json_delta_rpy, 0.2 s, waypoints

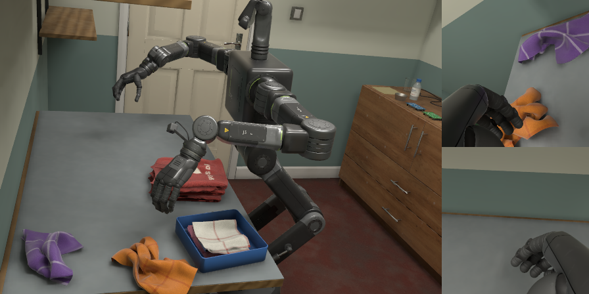R 465 -197 168, 10 56 -82, 98 -17 1, 60, tips 15 9 125, 21 84 126, 4 85 125, -12 85 122, -28 87 109. L 398 553 133, 2 1 -100, -79 -62 -2, 34, tips 15 -21 124, 21 -70 125, 4 -70 125, -13 -71 122, -28 -73 109. Base. Camera 586 1617 784, -26 -88 -40, -96 23 13

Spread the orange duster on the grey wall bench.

{"right": {"position": {"x": 0.2, "y": -0.2, "z": -0.1}, "rotation": {"roll": 0.5, "pitch": 0.2, "yaw": 0.1}, "thumb": {"thumb_x": 0.1, "thumb_y": -1.1, "thumb_z": 0.0}, "index": {"index_x": 0.0, "index_y": -0.2, "index_z": 0.0}, "middle": {"middle_x": 0.0, "middle_y": -0.1, "middle_z": 0.7}, "ring": {"ring_x": 0.0, "ring_y": -0.2, "ring_z": 0.0}, "little": {"little_x": 0.5, "little_y": 0.5, "little_z": 0.3}}, "left": {"position": {"x": 18.2, "y": 3.3, "z": -17.9}, "rotation": {"roll": 0.2, "pitch": -0.4, "yaw": 0.7}, "grip": 0.28, "thumb": {"thumb_x": 0.0, "thumb_y": -6.0, "thumb_z": -1.0}, "index": {"index_x": 0.0, "index_y": 3.0, "index_z": -1.0}, "middle": {"middle_x": 0.0, "middle_y": 0.7, "middle_z": 0.0}, "ring": {"ring_x": 0.0, "ring_y": 0.7, "ring_z": 0.0}, "little": {"little_x": 0.1, "little_y": 0.7, "little_z": 0.0}}, "base": {"forward": -0.1, "left": 0.1, "turn_left": 0.0}}
